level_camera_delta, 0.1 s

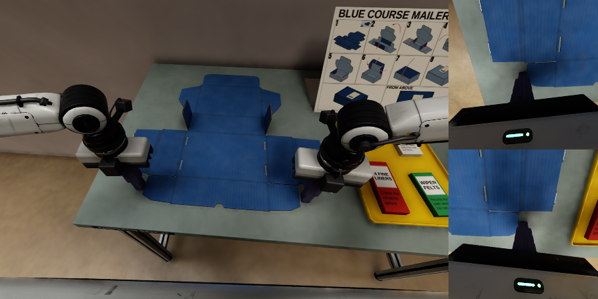R 204 486 210, 1 100 0, 99 0 -17, 0. L -220 486 244, 0 100 0, 100 0 1, 0. Base. Head 2 54. Camera 498, 0 81 59, 100 0 0

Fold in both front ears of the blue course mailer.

R490501500500500501500 L508501498500500500501 B500500500 E500499
